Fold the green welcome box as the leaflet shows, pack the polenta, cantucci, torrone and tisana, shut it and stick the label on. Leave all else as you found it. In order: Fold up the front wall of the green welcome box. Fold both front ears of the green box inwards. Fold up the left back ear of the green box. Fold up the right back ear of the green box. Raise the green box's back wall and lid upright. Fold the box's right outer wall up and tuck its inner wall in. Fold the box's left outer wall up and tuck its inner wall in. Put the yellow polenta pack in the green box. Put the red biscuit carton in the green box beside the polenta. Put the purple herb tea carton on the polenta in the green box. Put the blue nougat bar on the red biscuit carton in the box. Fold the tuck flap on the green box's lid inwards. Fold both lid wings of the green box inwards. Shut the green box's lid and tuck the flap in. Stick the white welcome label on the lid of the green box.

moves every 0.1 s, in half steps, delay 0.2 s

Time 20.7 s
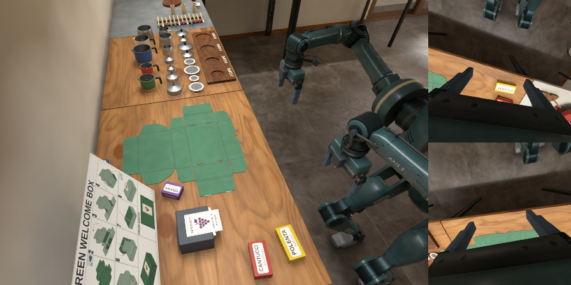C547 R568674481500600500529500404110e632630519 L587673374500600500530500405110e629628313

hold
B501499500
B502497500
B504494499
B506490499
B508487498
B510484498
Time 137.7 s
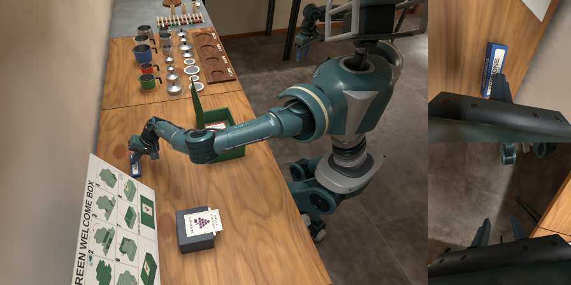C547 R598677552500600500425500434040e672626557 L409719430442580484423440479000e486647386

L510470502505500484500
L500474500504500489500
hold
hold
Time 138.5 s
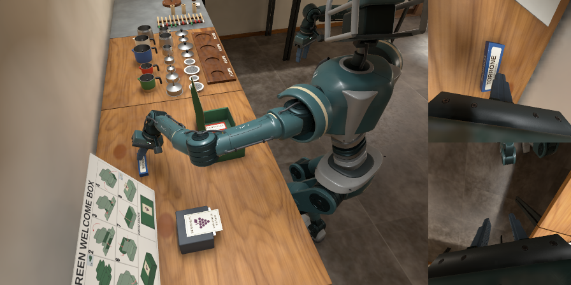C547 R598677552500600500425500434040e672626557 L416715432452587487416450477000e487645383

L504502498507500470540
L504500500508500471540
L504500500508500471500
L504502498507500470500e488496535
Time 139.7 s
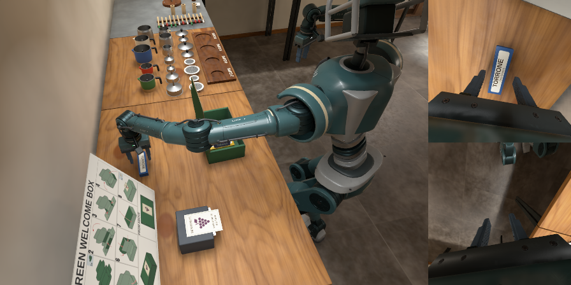C547 R598677552500600500425500434040e672626557 L418719432501600500404501474060e483647398

L500522500
L500514500
hold
hold
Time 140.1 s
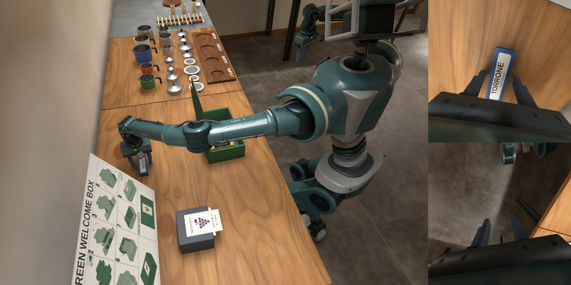C547 R598677552500600500425500434040e672626557 L418724431500600500404500473060e483650399

hold
L500500500500500500473
hold
hold
hold
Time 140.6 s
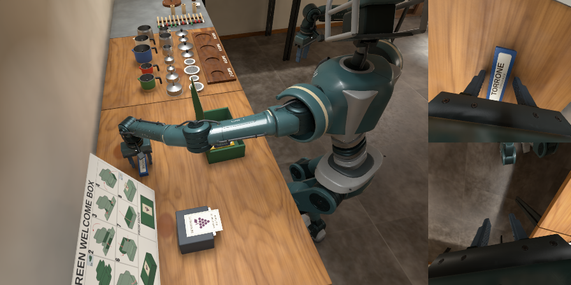C547 R598677552500600500425500434040e672626557 L418725432500600500404500473056e482650400

hold
hold
R511508513 L500492500
R534522537500502500500 L500482500500500500497
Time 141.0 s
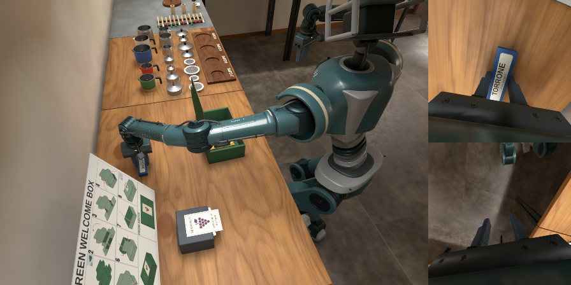C547 R598677552500600500425500434040e672626557 L418725432500600500404500473035e482650400

R553534556 L500462500
R561538563500502500500 L500440500
R558536563 L503424501
R550532555502502499500 L509414504
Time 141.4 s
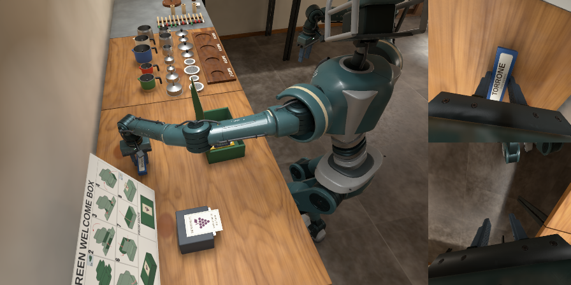C547 R602680557500600500424500435040e679630555 L418722432500600500404500474035e483649398

R535522538 L526420516
R517510516e511506495 L547434528e510472466
Re499496498 L565454537
L576472545e510488470
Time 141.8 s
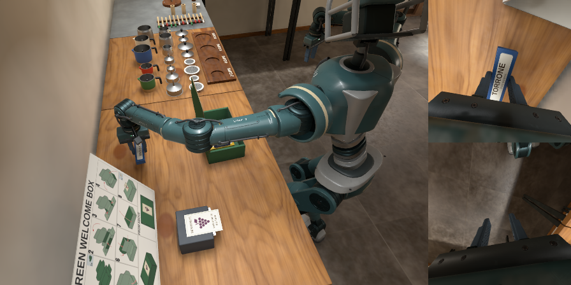C547 R614688571500600500424500436040e687635552 L420704433500600501404500473035e483643393

L573484544
L564488539
L544494525
L520496513
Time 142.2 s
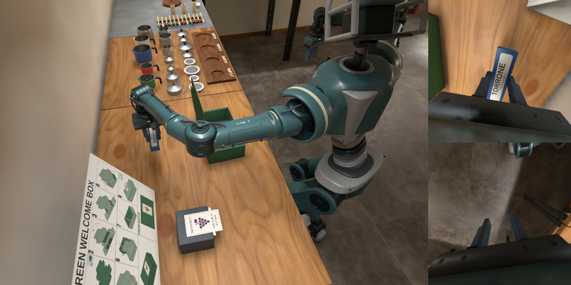C547 R615688571500600500424500436040e687634551 L435696442500600500404500474035e485640387

hold
hold
hold
hold
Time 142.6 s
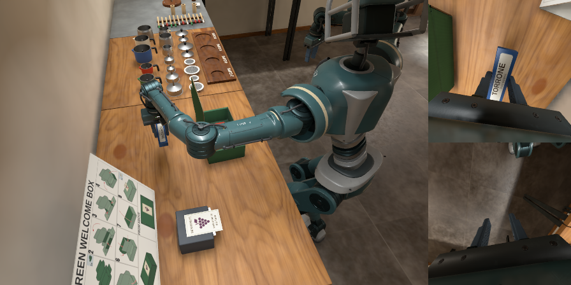C547 R615688571500600500424500436040e687634551 L441695446500600500404500473035e486640386

hold
R498498501
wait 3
B500500502
B501498508
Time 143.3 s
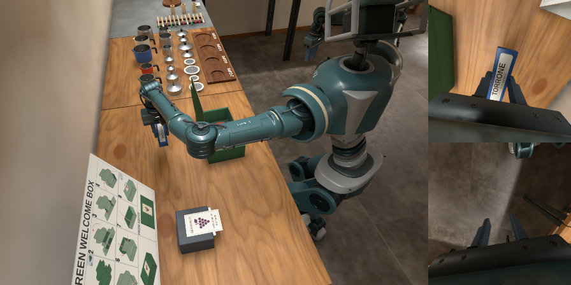C547 R615688571500600500424500436040e687634551 L441695446500600501404500473035e486640386

B501496516
B502495525
B503494533
B503492541
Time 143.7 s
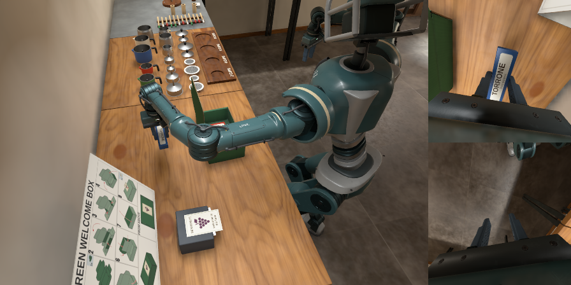C547 R611688572500600500426500433040e684634554 L441695441500600500405500470035e487640384

B504490548
B505489555
L500500500 B505488562
B505487568
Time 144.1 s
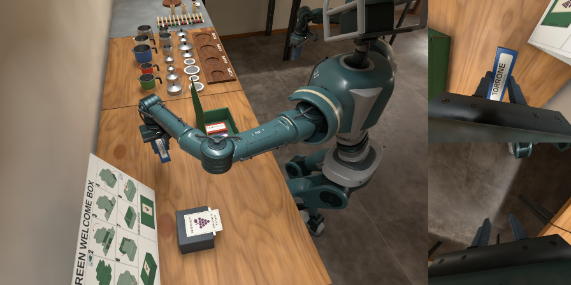C547 R598687574500600500434500425040e672634565 L443695425500600501408500460035e497640372

B506486572
B507485575
B507484578
B507484580
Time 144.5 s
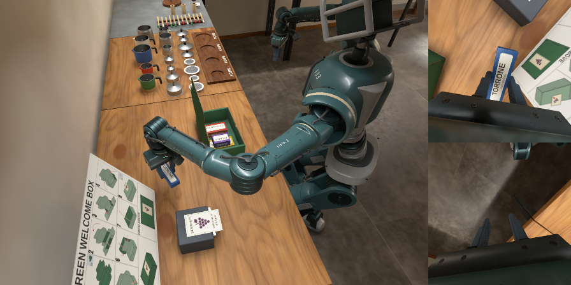C547 R570687574500600500452500412040e648634580 L454695394500600501420500440035e515640356

B507484582
B507484583
B507484582
B507484581
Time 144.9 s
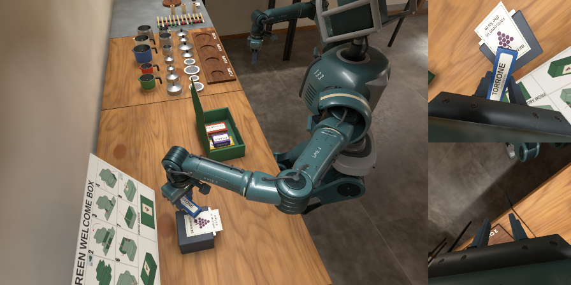C547 R542688567500600500475500403040e616634592 L473695364500600501437500422035e541640343

B507485578
B506485575
B506486570
B506487566
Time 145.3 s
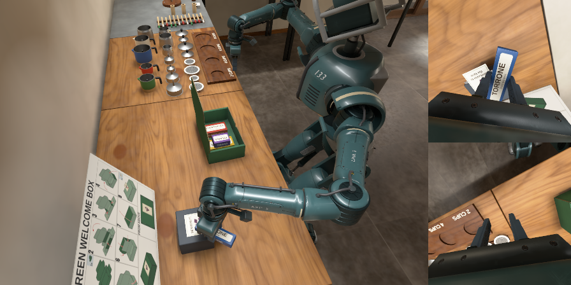C547 R516688553500600500499500400040e581634596 L498695340500600501458500409035e569640335

B505488560
B504489554
B504491548
B503492540
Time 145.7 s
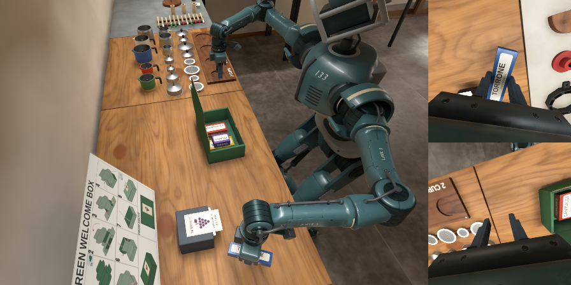C547 R498688538500600500519500402040e553634592 L522696325500600501476500403035e594640335

L500500500499500498500 B502494532
B502495524
B501497516
hold
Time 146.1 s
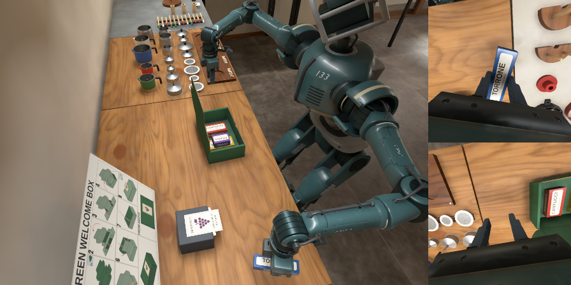C547 R489688528500600500530500405040e536634587 L537695319500600500487500401035e609640337

hold
hold
hold
hold
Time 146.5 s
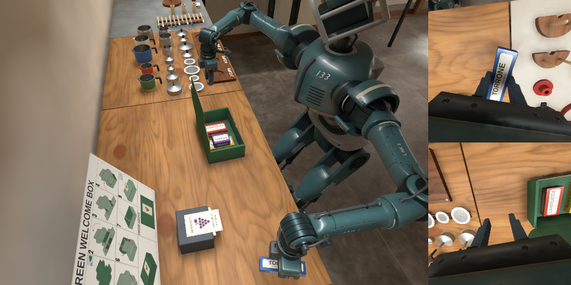C547 R488687526500600500532500405040e533634586 L540695318500600500489500401035e612640338

L500500540500496500500
L500500580500490500500
L501498600500488500500
L501498605500486500500
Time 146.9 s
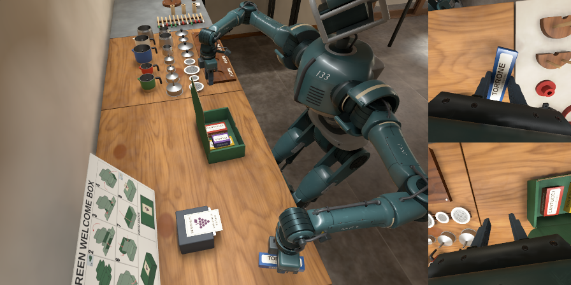C547 R488688526500600500531500405040e533634586 L540696324500600500491500400035e613640338

L501500609502486499500
L499502610502488499500
L499500610500488500500e480494501
L501500609500486500500e476488501
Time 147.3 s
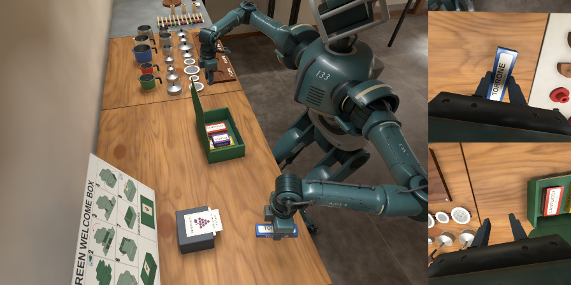C547 R488688526500600500531500405040e533634586 L540695347500600500501500400035e614640338

L501498609503486501500
L498500608502488499500
L494500608502488499500
L489500608502488499500
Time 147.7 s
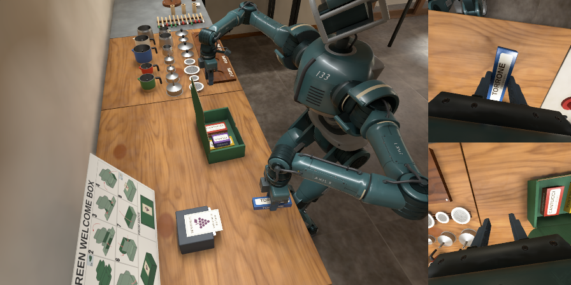C547 R488688526500600500532500405040e533634586 L539695367500600499510499400035e608639338

L481500606500490500500
L471502604500494500500e404486532
L461504600503496501500e401486543
L454502597
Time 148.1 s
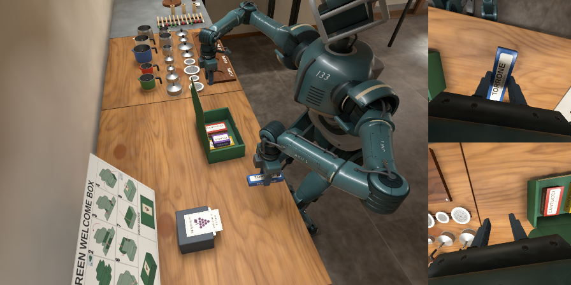C547 R488687526500600500532500405040e533634586 L537695391500600499518499402035e592637341

L452502596500498500500
L452504596500498500500
L450504597
L449502595501498502500e424494576
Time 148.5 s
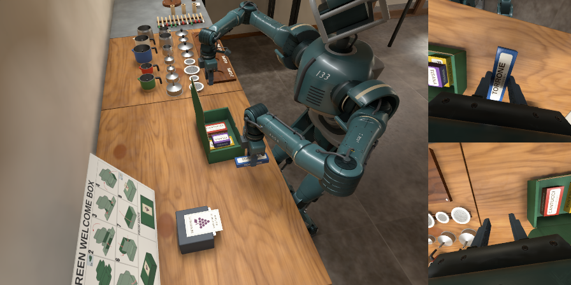C547 R488688526500600500532500405040e533634586 L526696415501600499520499402035e570635352

L449502595
L449502595501498502500
L450502597
L449502595500498500500
